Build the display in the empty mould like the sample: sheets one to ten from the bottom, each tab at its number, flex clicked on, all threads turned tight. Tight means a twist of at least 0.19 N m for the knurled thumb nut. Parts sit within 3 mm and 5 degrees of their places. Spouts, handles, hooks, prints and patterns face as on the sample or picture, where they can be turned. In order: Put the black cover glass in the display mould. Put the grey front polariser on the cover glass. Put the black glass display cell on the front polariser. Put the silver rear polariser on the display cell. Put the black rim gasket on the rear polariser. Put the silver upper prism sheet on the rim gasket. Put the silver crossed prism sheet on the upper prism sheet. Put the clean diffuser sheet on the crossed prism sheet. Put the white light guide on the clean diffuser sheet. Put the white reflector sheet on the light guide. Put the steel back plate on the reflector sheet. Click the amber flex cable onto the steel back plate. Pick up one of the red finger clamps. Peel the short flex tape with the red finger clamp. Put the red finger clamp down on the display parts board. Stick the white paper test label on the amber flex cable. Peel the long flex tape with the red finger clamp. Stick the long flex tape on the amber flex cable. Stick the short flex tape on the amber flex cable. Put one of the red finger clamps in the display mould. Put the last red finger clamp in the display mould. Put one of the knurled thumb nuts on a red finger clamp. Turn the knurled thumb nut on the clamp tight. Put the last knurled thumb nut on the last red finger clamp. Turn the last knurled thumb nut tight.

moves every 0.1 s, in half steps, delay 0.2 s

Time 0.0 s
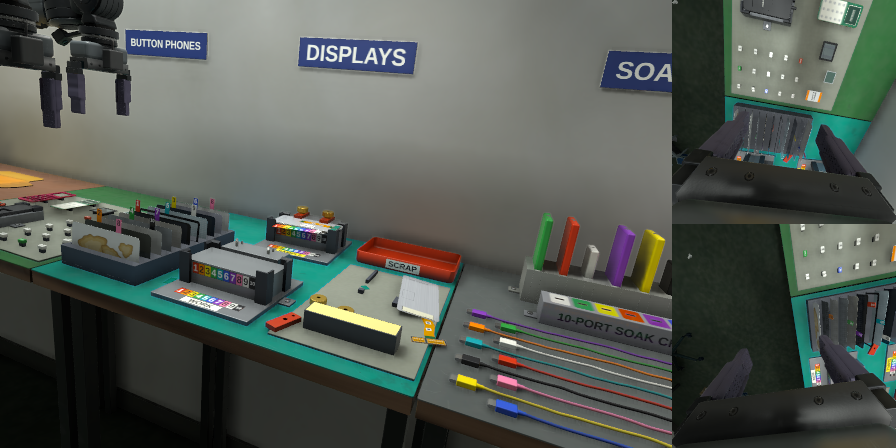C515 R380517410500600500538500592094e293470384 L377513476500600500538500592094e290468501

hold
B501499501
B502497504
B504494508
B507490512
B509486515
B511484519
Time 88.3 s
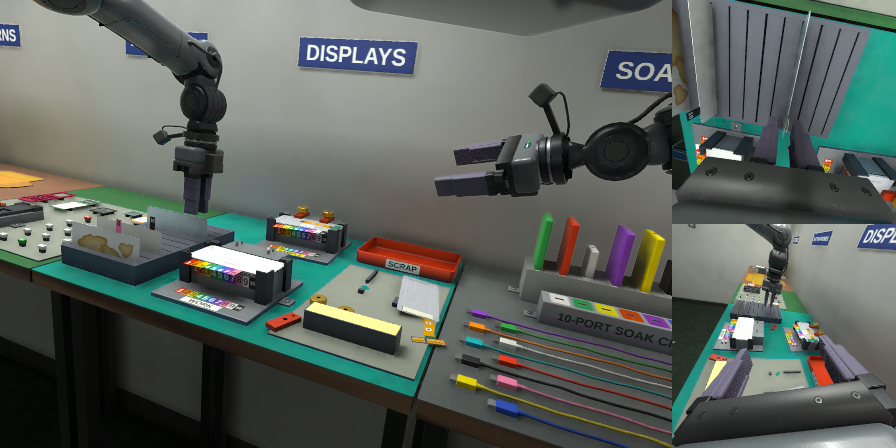C515 R542517412420526554543462582094e659463347 L430557462497600494539507592020e402463406

hold
hold
hold
hold
hold
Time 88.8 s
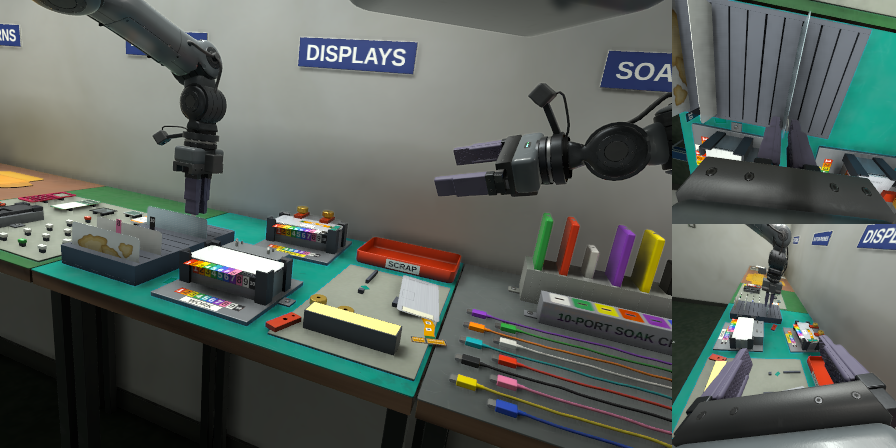C515 R542517412420526554543462582094e659463347 L430557462497600494539507592014e402463406

hold
hold
L500464502e490474502
L502430501504500499500e476446495
L498412492515500494500e454444455
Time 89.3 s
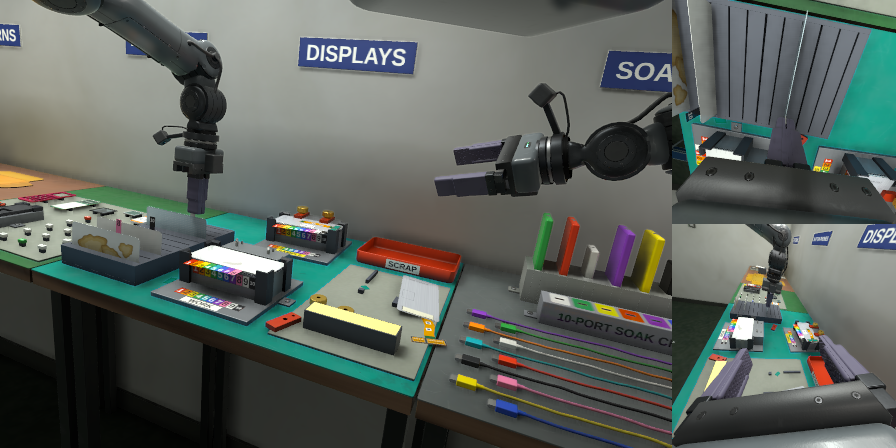C515 R542517412420526554543462582094e659463347 L430557462497600494539507592000e402463406

L498412476526500488500e440452414
L498418466532500486500
L504430464536500485500
L517458459535500483500
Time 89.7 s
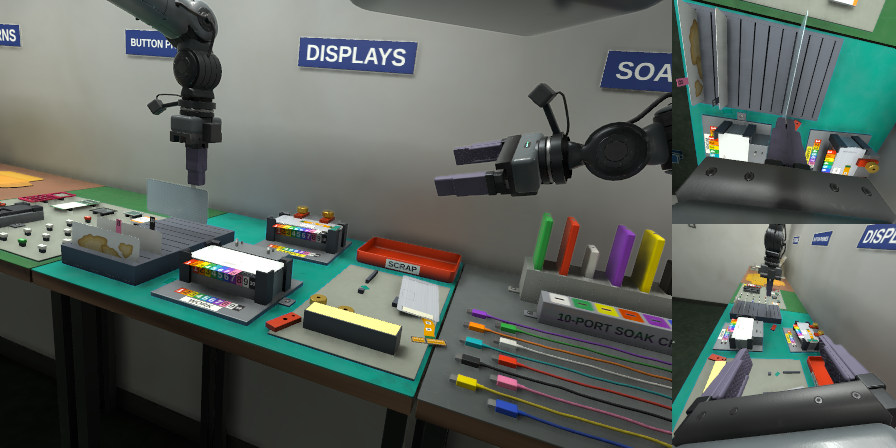C515 R542517412420526554543462582094e659463347 L431540460502600505539494592000e393452397

L529488450533500484500
L540510445535500483500
L544520442536500485500
L543522440536500485500
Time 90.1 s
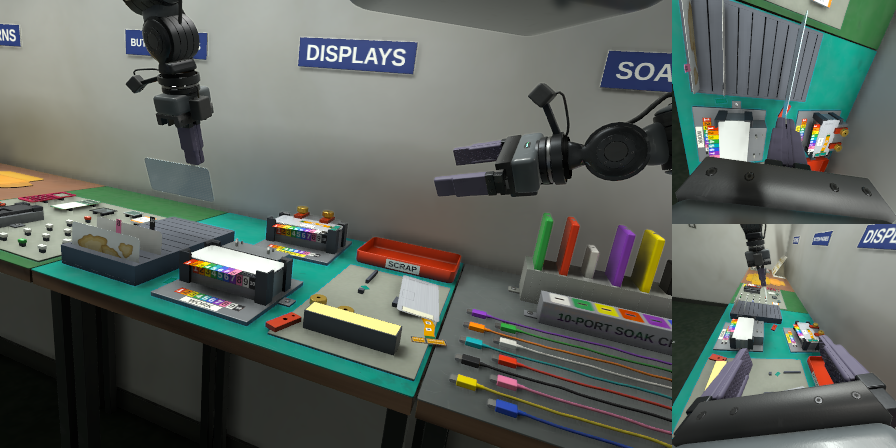C515 R542517412420526554543462582094e659463347 L434530451513594531536467587000e384445371

L543522440535502483500
L541522441535500483500
L539522441536500485500
L539522439536500487500
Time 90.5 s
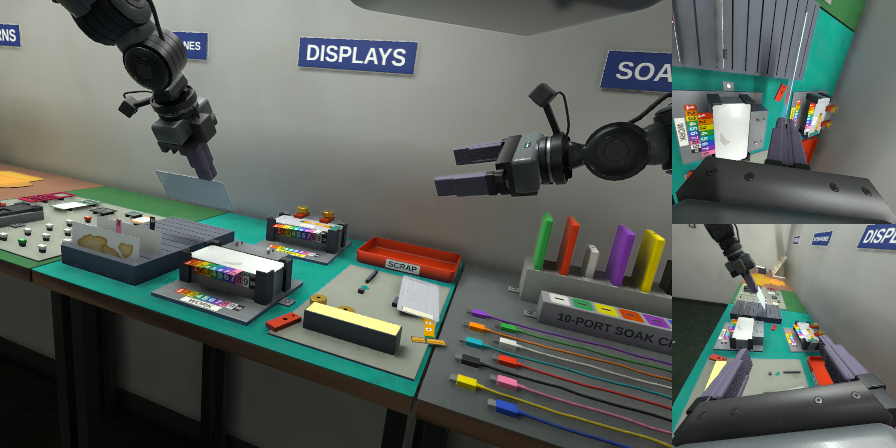C515 R542517412420526554543462582094e659463347 L444534438523581554531441575000e384438351

L538522437536500485500
L538522437537500485500
L539524439538498487500
L540530443536498485500
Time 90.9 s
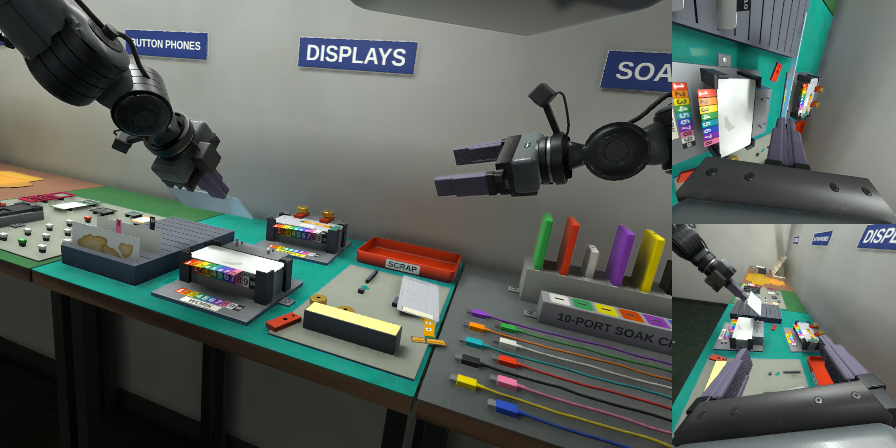C515 R542517412420526554543462582094e659463347 L453538424531561573523421556000e385442349

L541538449536500485500e534616521
L540554460536500485500e552630518
L540564472534500486500e567628494
L534558479528500489500e571606471
